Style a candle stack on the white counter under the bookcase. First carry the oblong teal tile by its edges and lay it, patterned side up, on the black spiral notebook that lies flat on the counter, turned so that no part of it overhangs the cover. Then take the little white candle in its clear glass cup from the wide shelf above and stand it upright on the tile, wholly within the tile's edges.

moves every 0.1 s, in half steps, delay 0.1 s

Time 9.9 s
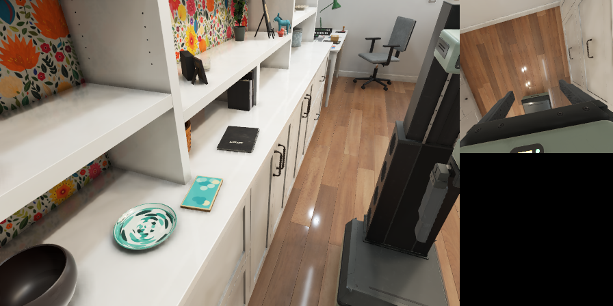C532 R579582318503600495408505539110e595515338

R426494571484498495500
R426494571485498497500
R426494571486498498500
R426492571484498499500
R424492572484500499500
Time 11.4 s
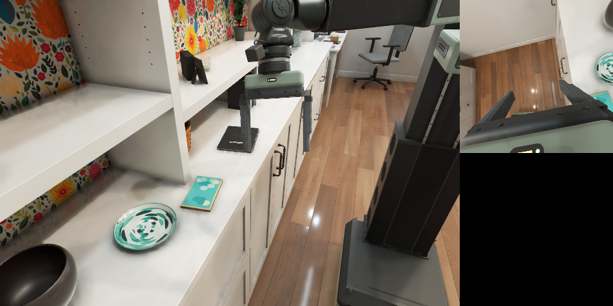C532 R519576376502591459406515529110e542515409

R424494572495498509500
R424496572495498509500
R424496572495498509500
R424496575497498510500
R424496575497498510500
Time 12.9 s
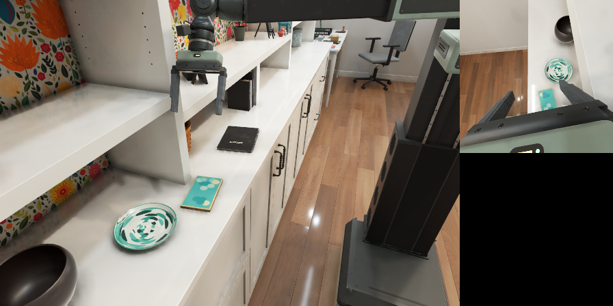C532 R475574419489588453403500523110e507515451

R500502500
R500508500e502508499
R500518500e502516499
R500526500e502526499
R500534500e502534499
R500542500e502540499
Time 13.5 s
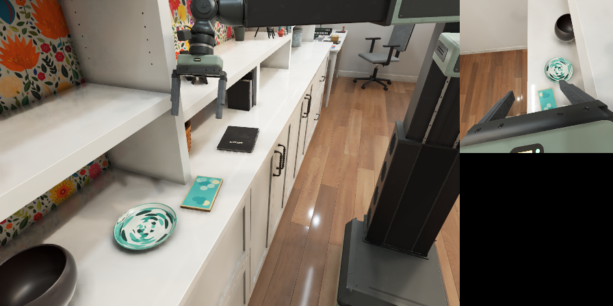C532 R475577419489588453403500523110e507518451

R500550500e500544497
R500556500e499546493
R500556500e499544493
R500554500e501544494
R500554500e500544497
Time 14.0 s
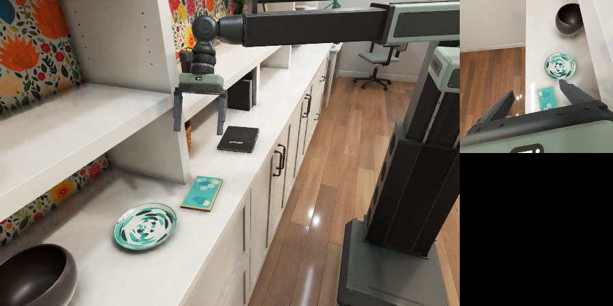C532 R475590419489588455403500523110e507530451

R500554500e500544497
R500552500e502544499
R501552502e502544499
R501552502e502544499
R500552500e500544497
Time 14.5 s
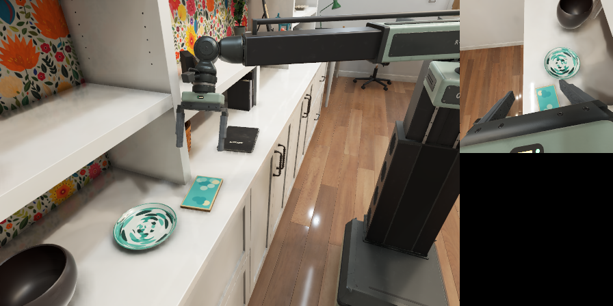C532 R475602419489589455403500523110e507543450

R500552500e500544497
R500552500e500544497
R500552500e500544497
R500552500e500544497
R500556500e499544496
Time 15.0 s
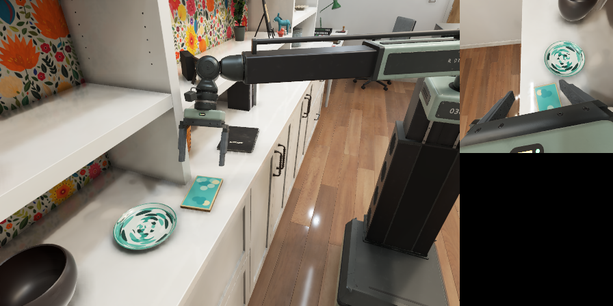C532 R475615419489588455403500523110e507555451

R500554500e500544497
R500552500e500544500
R500552500e500544500
R500552500e500544497
R500554500e500544497
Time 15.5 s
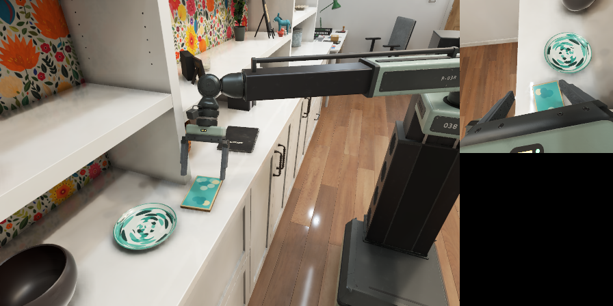C532 R475627419489589455403500523110e507568450

R500554500e500544497
R500552500e502544499
R500552500e500544500
R500548500e501544502
R500542500e502544506
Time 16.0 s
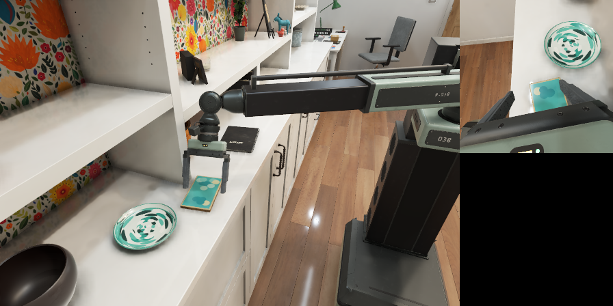C532 R475640419489589455403500523110e507580450

R500532500e502536506
R500520500e501522502
R500508500e500508500
hold
hold
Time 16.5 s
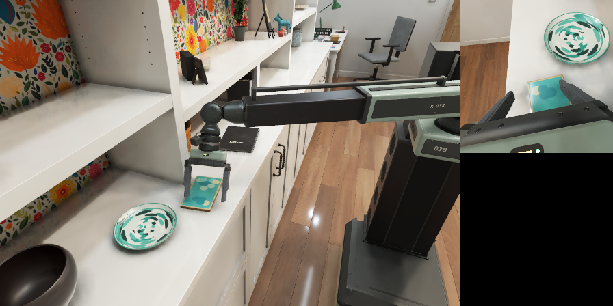C532 R475647419489588453403500523110e507588451

R491500505
R481502508501500502500
R474506512506500501500
R475510514509500498500
R484512515512500496500
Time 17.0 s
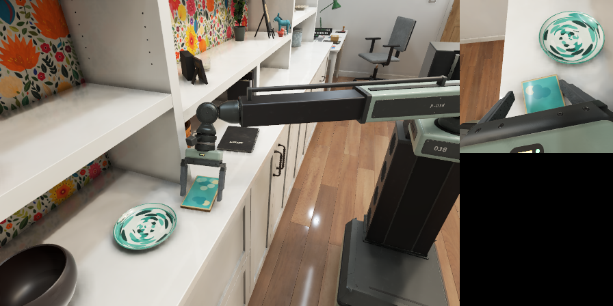C532 R471648421489589456403500523110e504588452

R492514516515500496500
R501516517516500498500
R504514515518500496500
R503512513518500496500
R503510513515500496500
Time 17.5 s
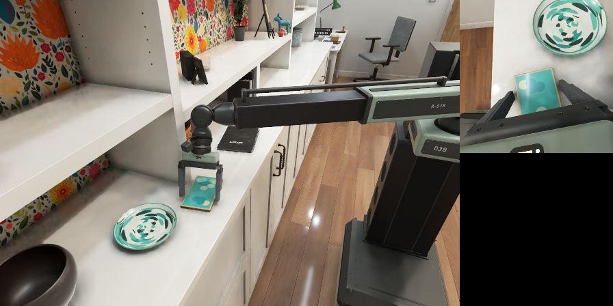C532 R470652425492594468403500523110e500588448

R503508510512500499500
R502506506509500498500
R501504504
hold
hold
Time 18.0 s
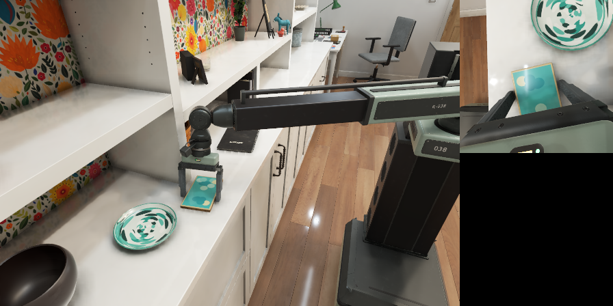C532 R470653427494597476403500523110e499588445

R500498500500500500460
R500500500500500500460
R500500500500500500460
hold
R500498500500500500490
R500498500500500500490
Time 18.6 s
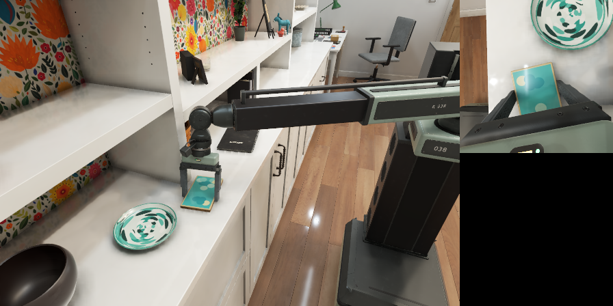C532 R470653427494597476403500523099e499588445

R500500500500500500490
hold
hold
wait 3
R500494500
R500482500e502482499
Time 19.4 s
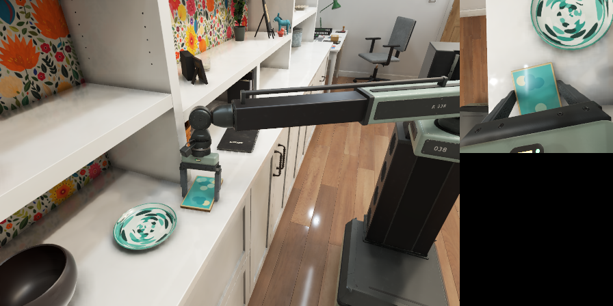C532 R470653427494597476403500523099e499588445

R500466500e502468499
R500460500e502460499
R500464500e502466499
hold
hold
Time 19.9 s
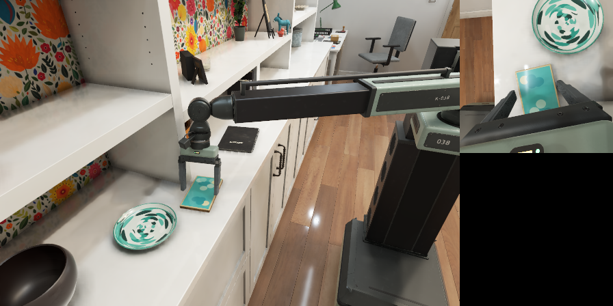C532 R470646427494597476403500523100e499581445

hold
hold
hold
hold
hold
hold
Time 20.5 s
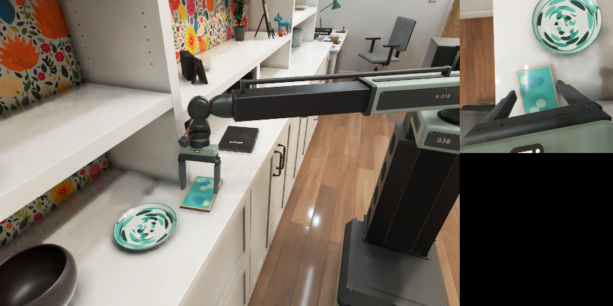C532 R470645427494597476403500523100e499580445

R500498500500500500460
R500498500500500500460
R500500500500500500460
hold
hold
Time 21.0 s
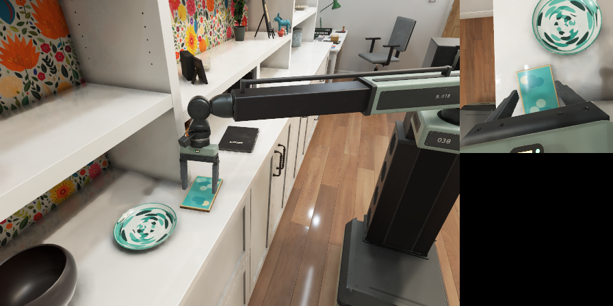C532 R470645427494597476403500523075e499580445

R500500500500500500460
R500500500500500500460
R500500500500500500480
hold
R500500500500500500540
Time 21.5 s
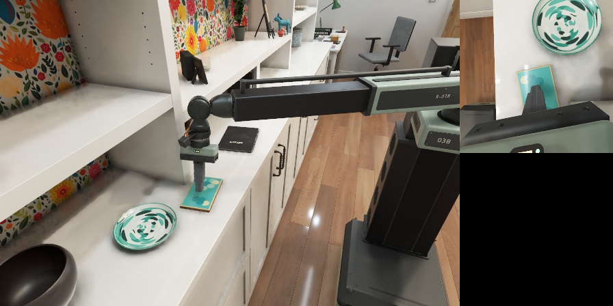C532 R470645427494597476403500523000e499580445

R500500500500500500540
R500500500500500500540
R500500500500500500540
R500500500500500500540
R500500500500500500540
R500500500500500500540
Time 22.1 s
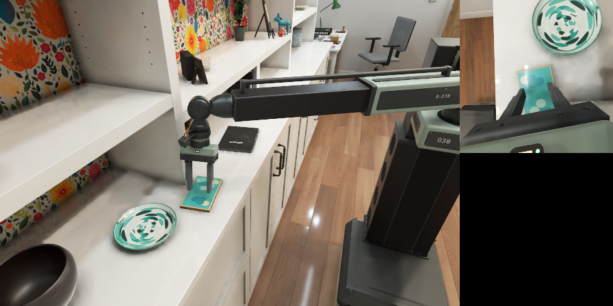C532 R470645427494597476403500523068e499580445

R500500500500500500530
hold
hold
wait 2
R500504500
R500516500e502518499
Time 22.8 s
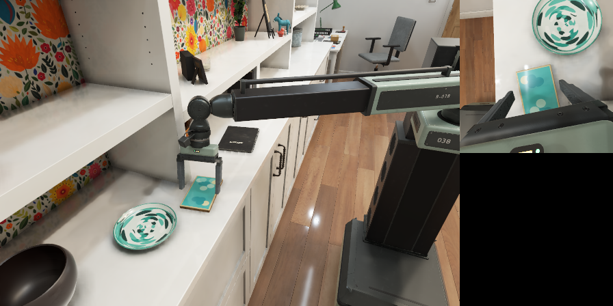C532 R470645427494597476403500523110e499580445

R500532500e502532499
R500540500e502540499
R500534500e503534500
R500518500e503518500
hold
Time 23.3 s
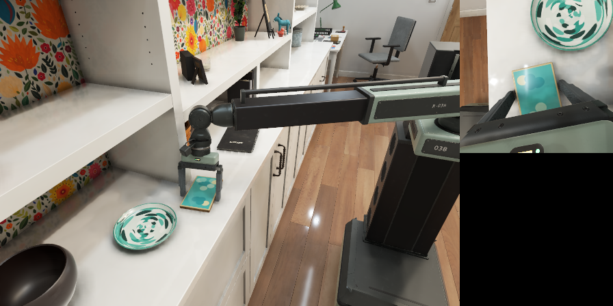C532 R470653427494597476403500523110e499588445

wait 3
R500500500500500500460
R500500500500500500460
R500500500500500500460
hold
hold
R502500499500500500490
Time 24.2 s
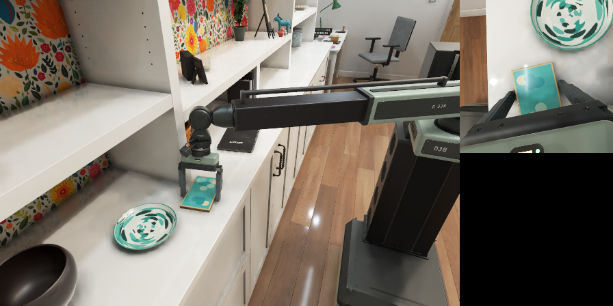C532 R470653427494597476403500523099e499588445

R500500500500500500490
R500500500500500500490
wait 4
R500496500
R500486500e502486499
R500470500e502470499
R500460500e502462499
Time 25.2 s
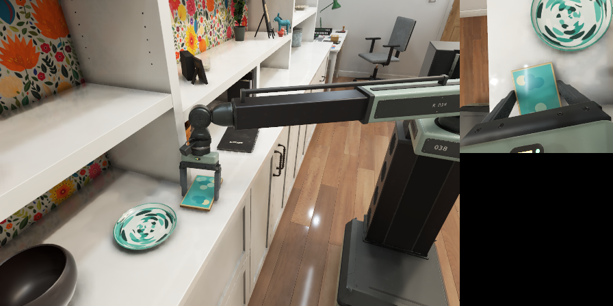C532 R470651427494597476403500523099e499587445

R500462500e503464500
R500476500e503478500
Re503494500
hold
hold
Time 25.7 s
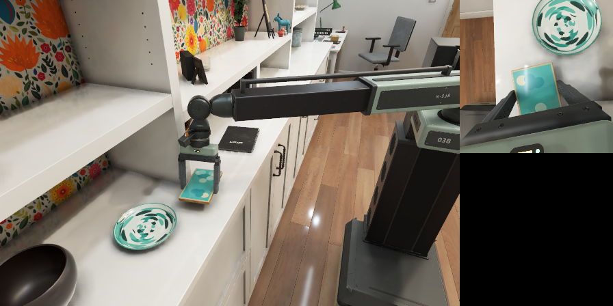C532 R470645427494597476403500523099e499580445

R501500502
hold
R511500504
R524500512
R544500527
R558500541500502500500
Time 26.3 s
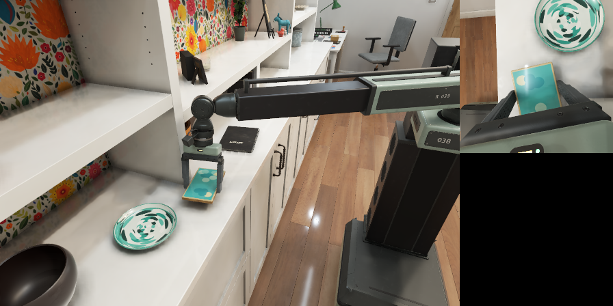C532 R474645429494597476403500523099e501580446

R564500556
R565500571
R561500582502502499500
R553500591
R545500594502502499500
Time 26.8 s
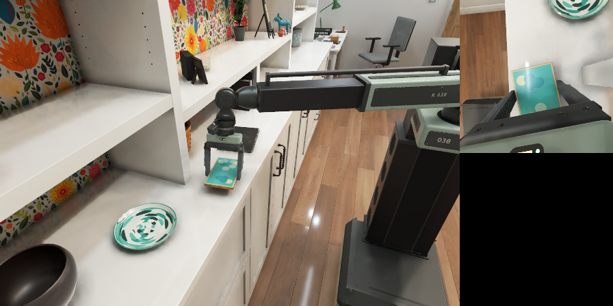C532 R490645446493597476403499525099e518580460

R538500595
R531500598500502500500
R525500600
R522500602502502499500
R517500603502502499500
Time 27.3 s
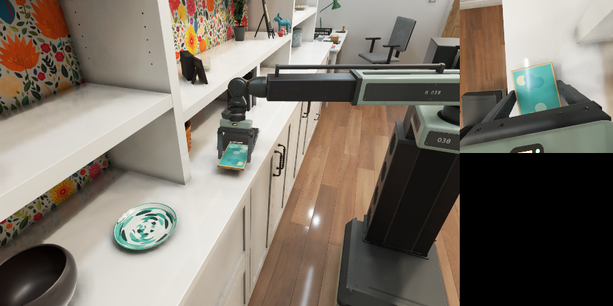C532 R499645472493597475403499526099e528580483

R514500603502502499500
R510500604502502499500
R506500602
R503500602500502500500
R503500594
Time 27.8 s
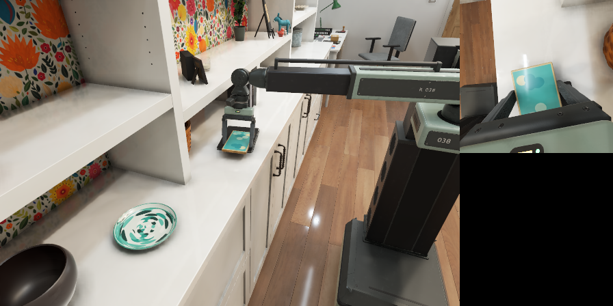C532 R503645500493597476404500528099e531580507

R501500583502502499500
R499502564503502500500
R497500548
R499500528
R500500513
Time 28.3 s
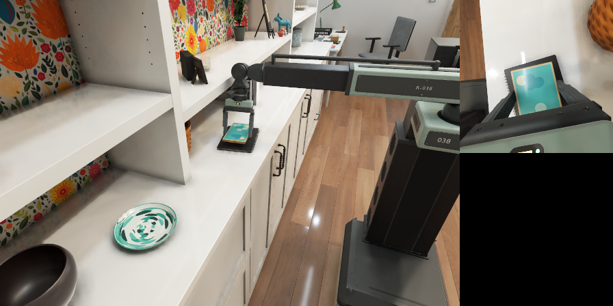C532 R503645518493597476404500529099e531580525

hold
hold
hold
R500506500e501506502
R500516500e501518502
R500526500e501528502
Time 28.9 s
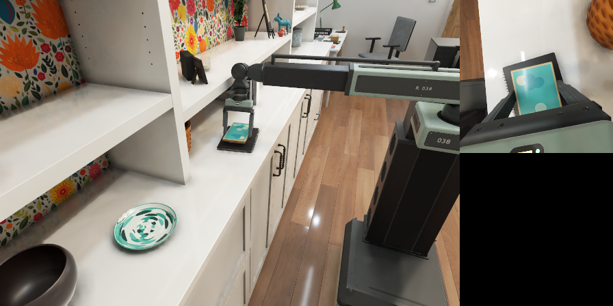C532 R503646519493597476404500529099e531581526

R502526499e500528500
Re500516500
R500502500
hold
hold
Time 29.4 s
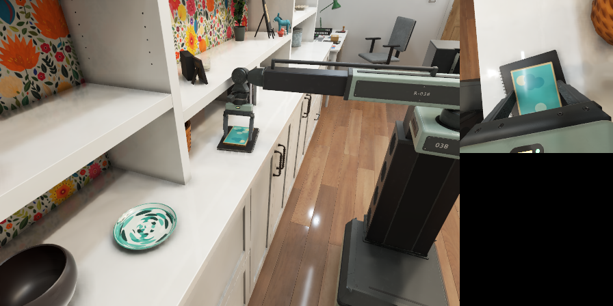C532 R503650519492597476404500529099e531585526

hold
R500502500500502500511
hold
R500500500500500500500
hold
hold
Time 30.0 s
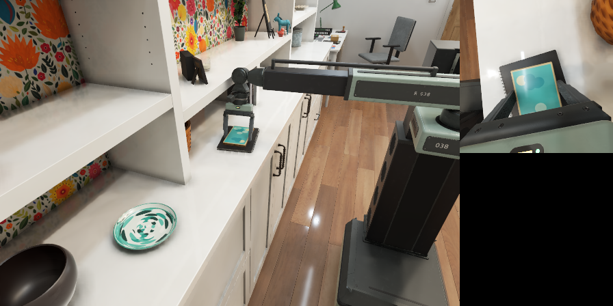C532 R503650519492597476404500529110e531585526

hold
R499498498496500501500
R498494494491500502500
R500488490484502505500
R500480487476504508500
R503474490472510509500
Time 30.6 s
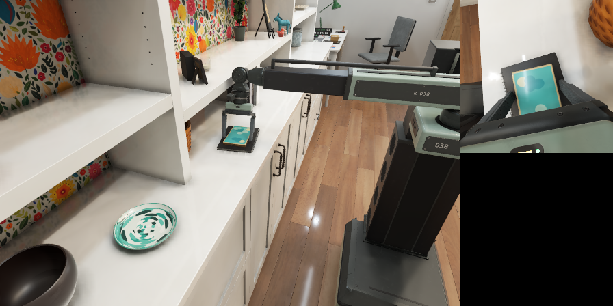C532 R503649518491595470405500530110e532585529

R508472497472516509500
R515472506476522508500
R519474518481526508500
R524478527483530508500
R527482535488532507500
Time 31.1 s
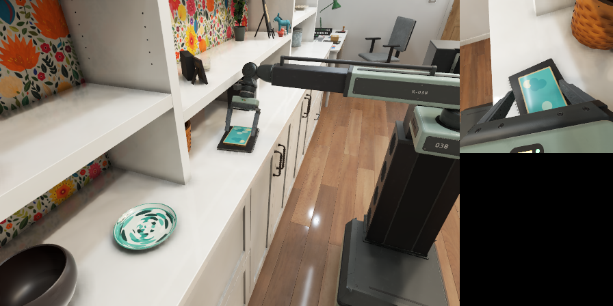C532 R505642518476585453411500545110e543585539

R530486538492534506500
R529488543494534505500
R530490548494534505500
R531490549495534504500
R532492551496532505500
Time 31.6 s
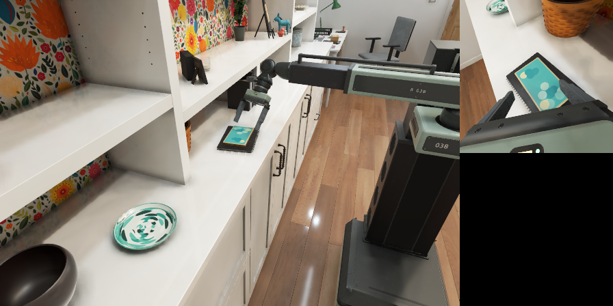C532 R513638529457579456429500570110e563585545

R531494549498532504500
R527496545498528504500
R521496534498520501500
R514498522500514500500
hold
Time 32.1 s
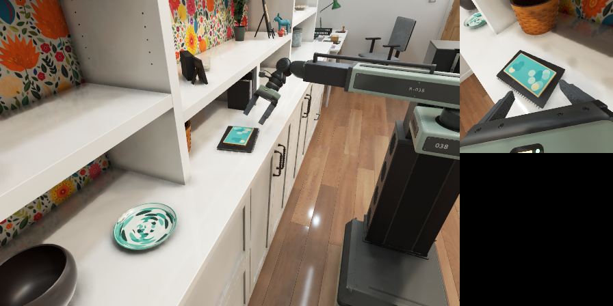C532 R521637541445577467450501587110e578585549

hold
hold
R500500500
hold
R500494500
R500486500e501488502
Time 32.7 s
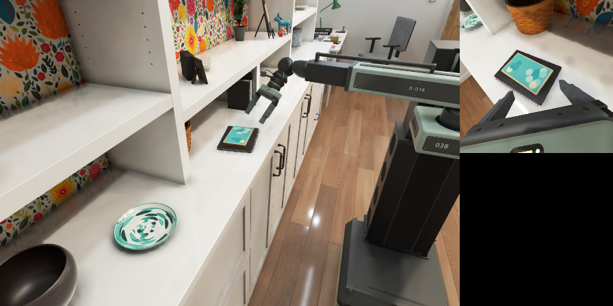C532 R522636542444577469452500588110e579585548

R500474500e501476502
R500464500e500466500
R500454500e501458502
R500448500e504456502
R500440500e508456504
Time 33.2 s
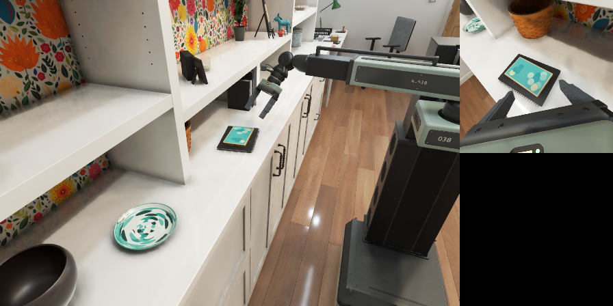C532 R522629542444577469452500588110e579578548

R499444498e504456502
R499446498e501456502
R499448498e501456502
R500446500e502456503
R500446500e501456502
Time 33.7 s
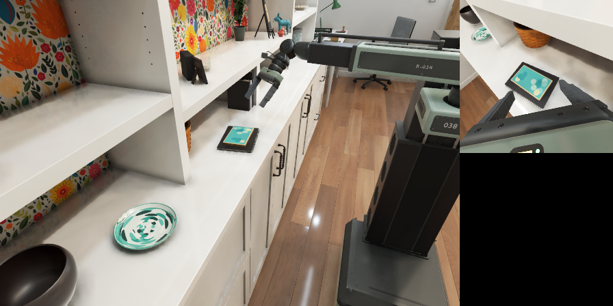C532 R522616542442575469452500588110e580565549

R500448500502500496500e501456502
R500448500e501456502
R500450500e500456500
R500448500e501456502
R500446500e503456500
